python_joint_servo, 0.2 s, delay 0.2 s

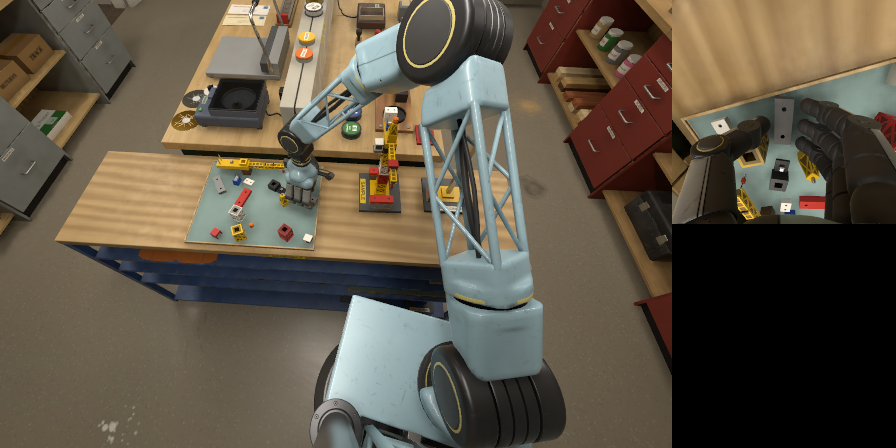R joints -23 53 31 100 -41 39 -96, 542 482 867, 1 0 -100, -99 11 -1, 36, tips 0 -31 176, 30 29 178, 0 29 178, -30 29 178. Torso joints 567. Base. Camera 4 222 1701, 47 13 -87, 28 -96 0
arm.servo_j([-0.393, 0.918, 0.546, 1.748, -0.724, 0.684, -1.681])
arm.gripper.move(0.036)
arm.move_thumb(0.000, -0.031, 0.176)
arm.move_index(0.030, 0.029, 0.178)
arm.move_middle(0.000, 0.029, 0.178)
arm.move_ring(-0.030, 0.029, 0.178)
torso.move(0.567)
base.move(0.000, 0.000, 0.000)

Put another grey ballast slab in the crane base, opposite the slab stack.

arm.servo_j([-0.404, 0.940, 0.530, 1.743, -0.738, 0.663, -1.671])
